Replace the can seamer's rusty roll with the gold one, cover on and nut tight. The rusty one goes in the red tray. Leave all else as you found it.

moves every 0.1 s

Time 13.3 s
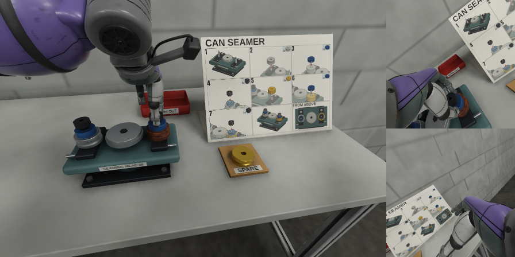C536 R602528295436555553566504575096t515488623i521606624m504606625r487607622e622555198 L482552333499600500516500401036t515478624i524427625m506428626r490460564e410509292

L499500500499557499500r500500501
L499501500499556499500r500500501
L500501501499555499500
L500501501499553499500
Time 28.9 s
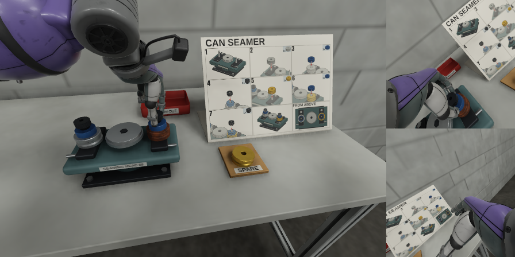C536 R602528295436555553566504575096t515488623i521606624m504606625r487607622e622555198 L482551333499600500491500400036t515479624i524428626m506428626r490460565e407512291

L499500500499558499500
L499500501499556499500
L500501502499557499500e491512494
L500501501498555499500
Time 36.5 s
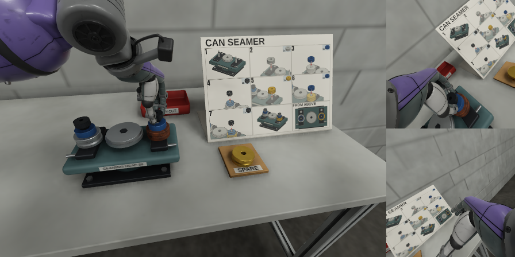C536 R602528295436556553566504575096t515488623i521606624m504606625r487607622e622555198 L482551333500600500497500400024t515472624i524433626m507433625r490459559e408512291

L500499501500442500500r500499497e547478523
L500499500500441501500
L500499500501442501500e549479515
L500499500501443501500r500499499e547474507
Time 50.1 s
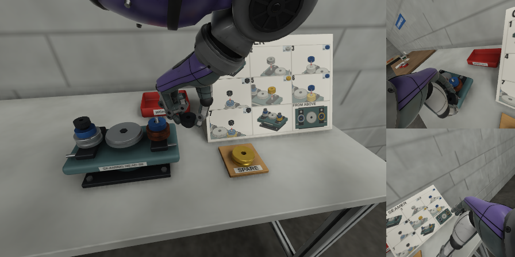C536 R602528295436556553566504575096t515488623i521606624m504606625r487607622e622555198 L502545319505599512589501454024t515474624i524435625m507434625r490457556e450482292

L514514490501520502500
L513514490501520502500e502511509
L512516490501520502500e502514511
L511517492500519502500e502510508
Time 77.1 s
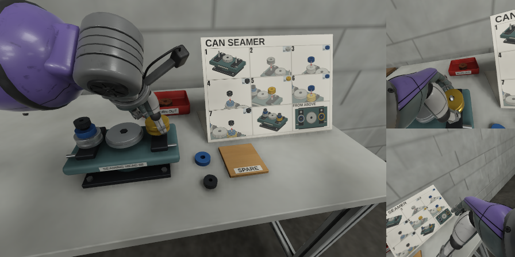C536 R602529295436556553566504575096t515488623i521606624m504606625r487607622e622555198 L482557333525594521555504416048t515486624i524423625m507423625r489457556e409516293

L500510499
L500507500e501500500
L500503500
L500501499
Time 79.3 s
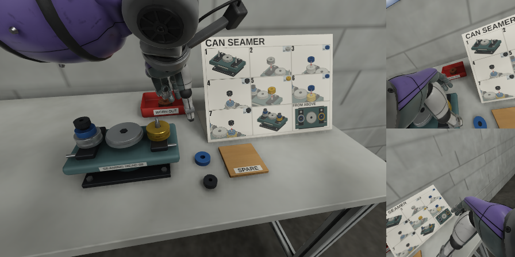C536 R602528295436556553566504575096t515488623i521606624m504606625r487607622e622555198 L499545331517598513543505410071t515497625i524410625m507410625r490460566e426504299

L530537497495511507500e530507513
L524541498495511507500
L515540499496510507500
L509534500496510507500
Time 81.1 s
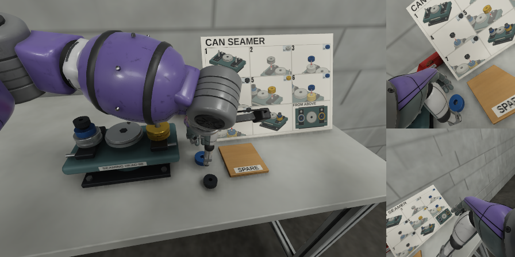C536 R602528295436556553566504575096t515488623i521606624m504606625r487607622e622555198 L510577329500600500518500402054t515489625i524420625m507420625r490460566e440515307

L500515499t500490500i500512500m500512500
L500510500t500490500i500510500m500507500
L500505500t500490500i500505500m500505500
L500503500t500498499i499501499m500501499
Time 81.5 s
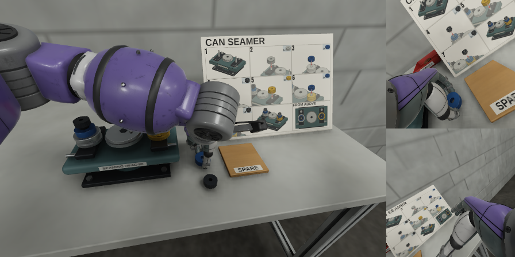C536 R602528295436556553566504575096t515488623i521606624m504606625r487607622e622555198 L510581329500600500518500402037t515481625i524430626m507429626r490460566e440518308

Lt501492498i499503499m500504498r500500498
Lt501487496i499507498m499507497r500500497
Lt501485497
Lt501484497i499508498m500508498r500500497
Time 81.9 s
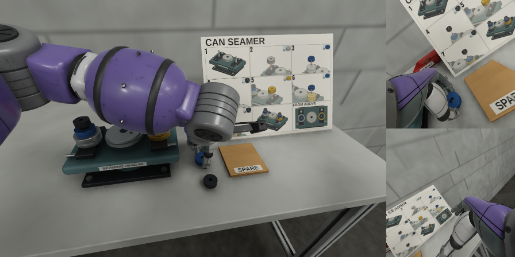C536 R602528295436556553566504575096t515488623i521606624m504606625r487607622e622555198 L510581329500600500518500402035t515480624i524430625m506430625r490460563e440518308

Lr500500497
hold
L499500500i499508499r500500497
L500497500
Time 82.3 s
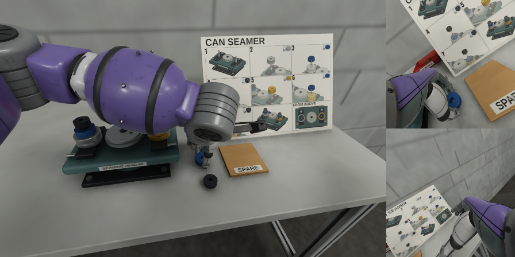C536 R602528295436556553566504575096t515488623i521606624m504606625r487607622e622555198 L510581329500600500518500402035t515480624i524430625m507430625r490460559e440518308

L500492500r500499497
L500485500
L499478500501500499500
L499473499507499497500r500499499e496484495
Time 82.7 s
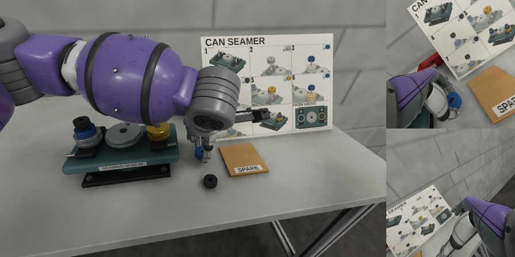C536 R602528295436556553566504575096t515488623i521606624m504606625r487607622e622555198 L510574329501600502519502402035t515480624i524431625m507430625r490459557e439515307

L498469498513498495500
L494463498515498494500
L490458499513498494500t502485497r500499499
L484456501510497495500
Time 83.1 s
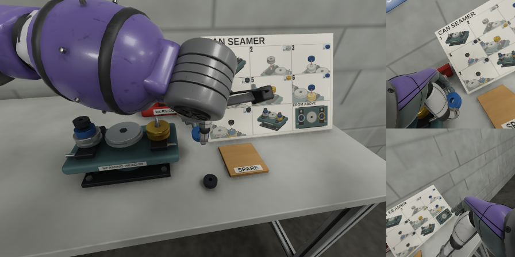C536 R602528295436555553566504575096t515488623i521606624m504606625r487607622e622555198 L507558329509597522522519404035t515480624i524431625m507430625r490458556e435509304

L479458502506497497500e476483486
L472463504500497499500e471484483
L466469505496497501500
L462478507492497503500
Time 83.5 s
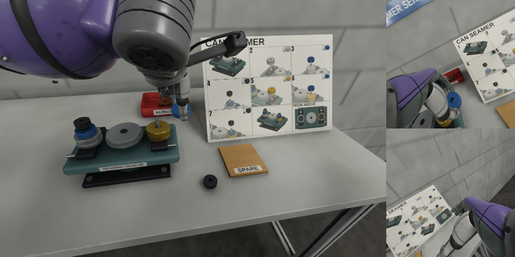C536 R602529295436555553566504575096t515488623i521606624m504606625r487607622e622555198 L495544331509597522527519405035t515480624i524431625m507430625r490457556e423504297

L463488507488497505500
L469499507485497506500
L478507506484498506500
L488512503489499504500
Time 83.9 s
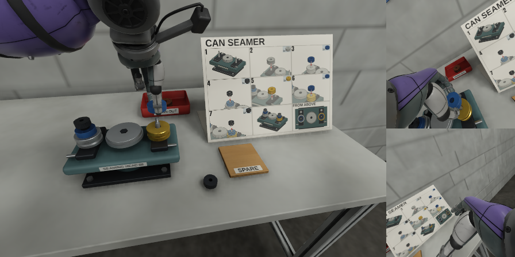C536 R602529295436555553566504575096t515488623i521606624m504606625r487607622e622555198 L483544333501600501529501404035t515480624i524431625m507430625r490457556e416505294

L496513501496500502500
L500510500500500501500
L501506500
L500503500
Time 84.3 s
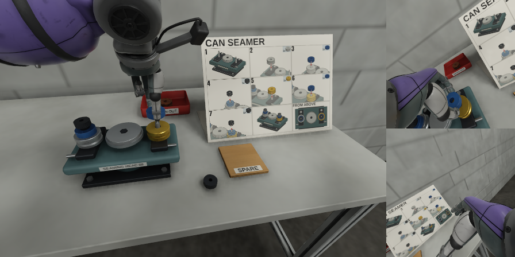C536 R602529295436556553566504575096t515488623i521606624m504606625r487607622e622555198 L482548333500600500529500404035t515480624i524431625m507430625r490457556e415507295

hold
hold
hold
L500502501
L500504502
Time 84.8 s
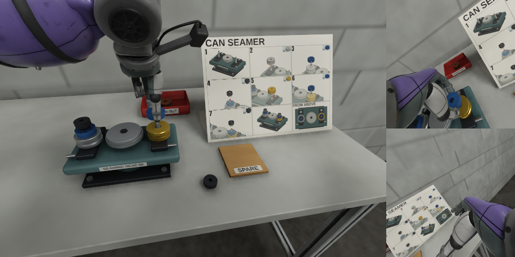C536 R602528295436556553566504575096t515488623i521606624m504606625r487607622e622555198 L482548333500600500529500404035t515480624i524431625m507430625r490457556e415507295

L500507502
L500508501e499499499
L500508500e499499499
L500508499
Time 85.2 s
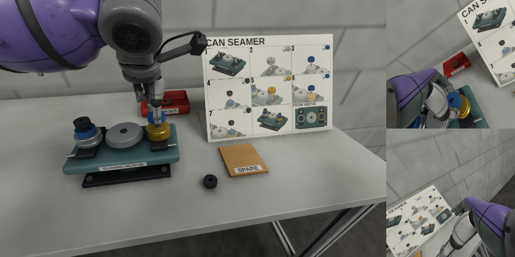C536 R602528295436556553566504575096t515488623i521606624m504606625r487607622e622555198 L482552334500600500529500404035t515480624i524431625m507430625r490457556e415507295

L500509500
L500508500
L500507500
L500507500t500485497i499508498m499507498
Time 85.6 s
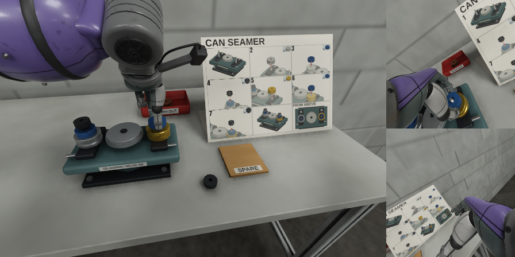C536 R602528295436556553566504575096t515488623i521606624m504606625r487607622e622555198 L482555334500600500529500404035t515480624i524431625m507430625r490457556e415509295

L500505500
L500504500
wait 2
Lt501488498i499506499m500505499
L500500500t500496500i500502500m500502500
Lt500501500i500499500m500499500
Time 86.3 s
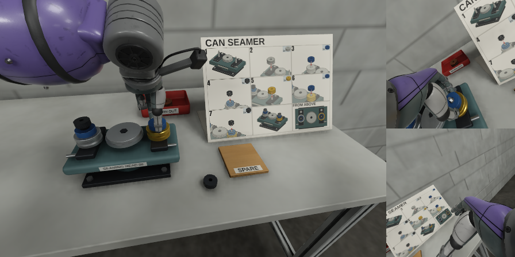C536 R602528295436556553566504575096t515488623i521606624m504606625r487607622e622555198 L482556334500600500529500404036t514481624i524430626m506430625r490457556e415510295

L500499500t500501500i500499500m500499500
L500495500t500502500i500498500m500498500
L500489500t500502500i500498500m500498500
L500482500t500505500i500493500m500493500r500501502
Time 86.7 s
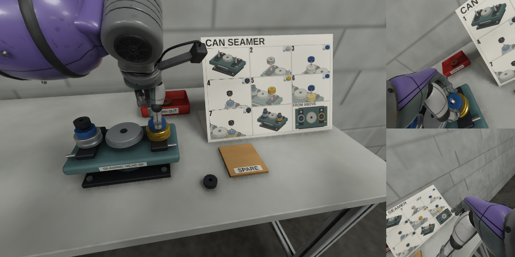C536 R602528295436556553566504575096t515488623i521606624m504606625r487607622e622555198 L482553334500600500529500404041t514484624i524428626m506427625r490457556e415509295

L501479499501499500500t501510500i500487500m500488500r500501505
L505479495503495499500t501507500m500489500r500501505
L511481490505490497500r500501506
L520487484505485496500r500501505e525483506
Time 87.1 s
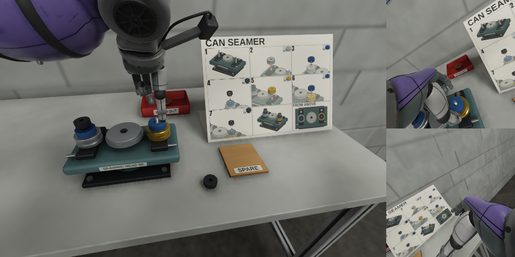C536 R602528295436556553566504575096t515488623i521606624m504606625r487607622e622555198 L485545331503600505538504408060t515491624i524416626m506416625r490459562e418505295

L527493480505482496500r500501504e535481509
L531499476504481497500r500501503
L532504476503481497500
L530509477501481497500r500500501e546489508
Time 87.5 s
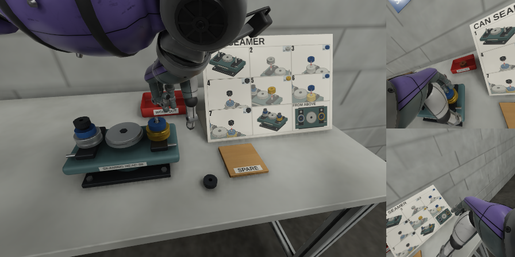C536 R602528295436556553566504575096t515488623i521606624m504606625r487607622e622555198 L498545322505599512562506422061t515492624i524416626m506416625r490460566e434498300

L529514478500481497500e545486503
L528519479499481497500e545487500
L526523482498481498500e544490498
L521528485497481499500e540495498
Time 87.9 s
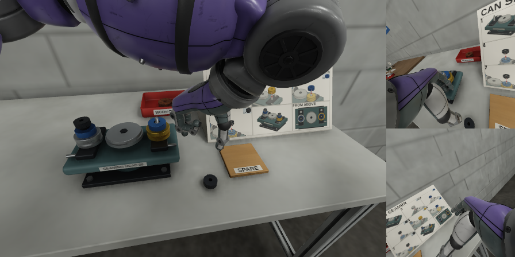C536 R602528295436556553566504575096t515488623i521606624m504606625r487607622e622555198 L509553313505599512582503442061t515492624i524416626m506416625r490460566e453494300

L517532488496481499500e536499498
L512531492494481500500e528507502
L507528496493481501500
L504523499493484502500
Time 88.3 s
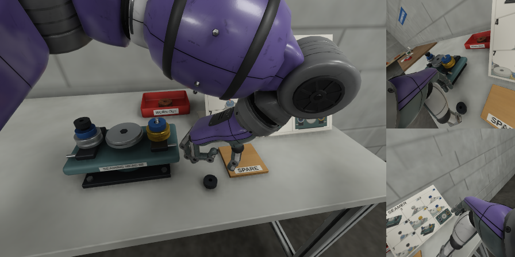C536 R602529295436556553566504575096t515488623i521606624m504606625r487607622e622555198 L514566310502600505594500466061t515492624i524416626m506416625r490460566e466496301

L502518500494488502500e511512504
L501512500496493501500e507505501
L500507500e504502500
L499503500500500500500e502501500
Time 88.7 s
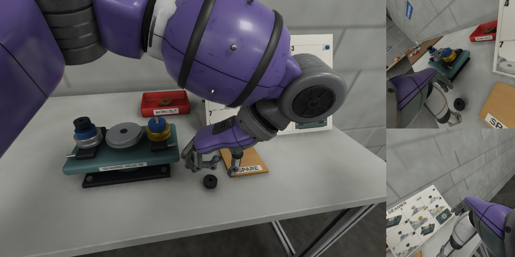C536 R602528295436556553566504575096t515488623i521606624m504606625r487607622e622555198 L514570310500600500597500475061t515492624i524416626m506416625r490460566e469499302

Le500498499
hold
hold
hold
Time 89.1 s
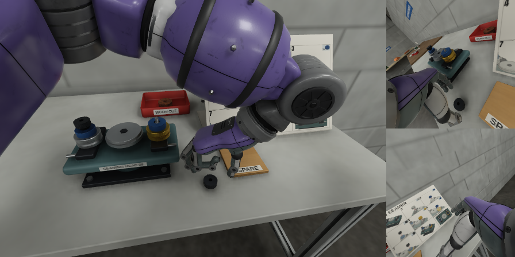C536 R602528295436556553566504575096t515488623i521606624m504606625r487607622e622555198 L514570310500600500597500474061t515492624i524416626m506416625r490460566e469499302

L500509501t500494500i500505500m500506500e503501500
L500518501t500488500i500511500m500511500e505500499
L499522501t500488500i500512500m500512500e509500498
L499519500t500489500i500512500m500512500e508498497
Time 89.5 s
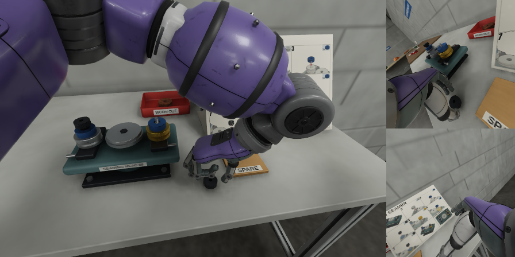C536 R602529295436556553566504575096t515488623i521606624m504606625r487607622e622555198 L513577310500600500597500475039t515481624i524426626m506427625r490460566e471499301

L500514500t500490500i500513500m500512500e507498497
L500509500t500491500i500506500m500507500e505499498
L500505500t500492500i500506500m500502500e503500499
Lt500497499i499502499m500502499r500500499
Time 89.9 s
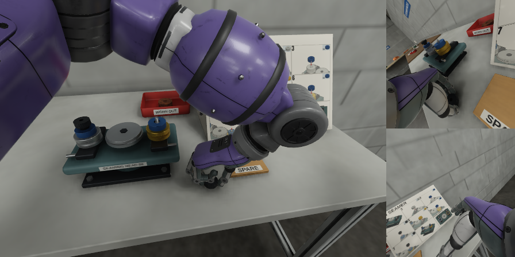C536 R602528295436556553566504575096t515488623i521606624m504606625r487607622e622555198 L514580310500600500597500474026t515475625i524434626m506433626r490460566e473498300

Lt501491497i499506498m500505497r500500497
Lt501487495i498508497m500508496
Lt501486496m500507497r500500497
Lt501485496i499508498m500508498r500500497
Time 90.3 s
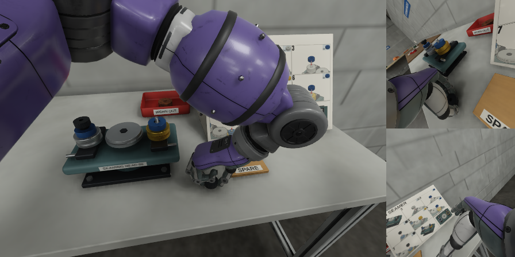C536 R602528295436556553566504575096t515488623i521606624m504606625r487607622e622555198 L513580310500600500597500474025t516474624i524435625m506434624r490460563e474498300

Lr500500497
Lr500500497
Lr500500497
L500497500
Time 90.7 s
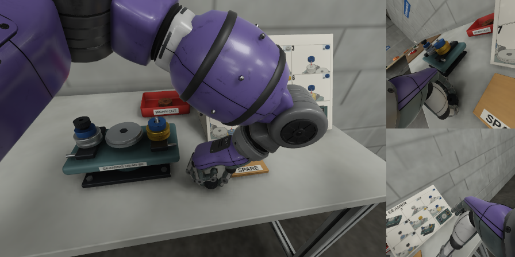C536 R602528295436556553566504575096t515488623i521606624m504606625r487607622e622555198 L513580310500600500597500474025t516474624i524435625m506434625r490460559e474498300

L500492500r500499498
L500485500
L500478500500499500500
L499471501500495500500r500499499
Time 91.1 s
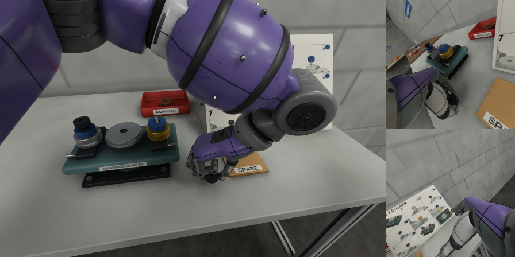C536 R602528295436556553566504575096t515488623i521606624m504606625r487607622e622555198 L513573310500600500597500476025t515475624i524436625m506435625r490459557e472496299

L497464502500491500500
L493457506500487500500
L487452511500484500500t500485496r499499499e486481491
L478453517500482500500e481483492
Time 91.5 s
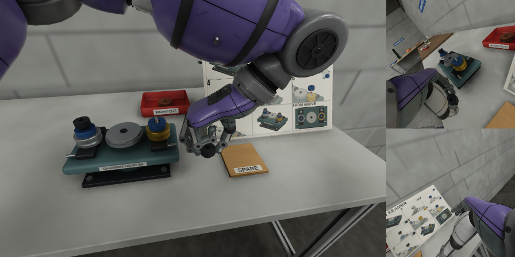C536 R602528295436555553566504575096t515488623i521606624m504606625r487607622e622555198 L509555313500600500600500495025t515474624i524436625m506434625r490458556e467489296

L471458521500481501500e478487494
L465468526499482501500e476494498
L462475529500482500500e479493497
L460485530500482500500e481495497
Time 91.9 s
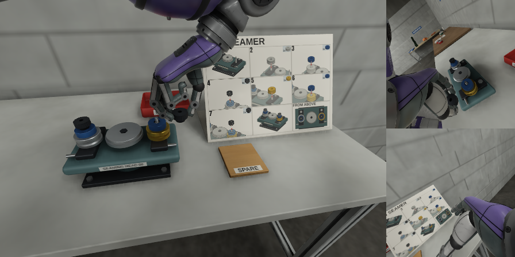C536 R602528295436555553566504575096t515488623i521606624m504606625r487607622e622555198 L497543323500600500598500519024t515474624i524436625m506434625r489457556e458485294

L463493527500483500500e486497498
L469501523500486501500e490502502
L476507518501489501500e492506505
L488512510501494501500e495507505
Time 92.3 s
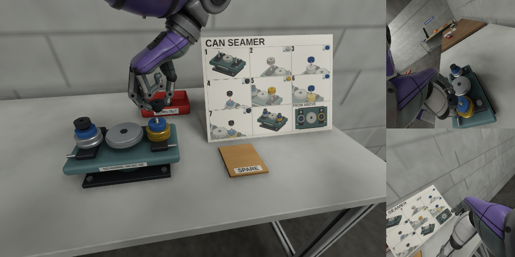C536 R602529295436556553566504575096t515488623i521606624m504606625r487607622e622555198 L483544333500600500592500540024t515474624i524436625m506434625r489457556e453486295

L496513504t502485497m500508497e498505503
L500510500
L500507499500500500500
L500503500
